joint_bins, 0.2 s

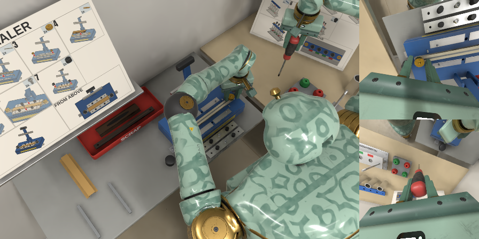R joints 154 61 -115 110 -106 129 -128, 409 -316 285, 0 0 -100, 78 63 0, 29. L joints 112 -15 -104 69 -101 94 -147, 450 -140 80, 0 0 -100, 32 95 0, 32. Torso joints 267. Base. Camera 1 392 1096, 41 -27 -87, -55 -83 1

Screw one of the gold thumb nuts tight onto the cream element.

128 128 128 128 128 128 128 1 127 128 129 128 127 129 153 75 128 128 128 128
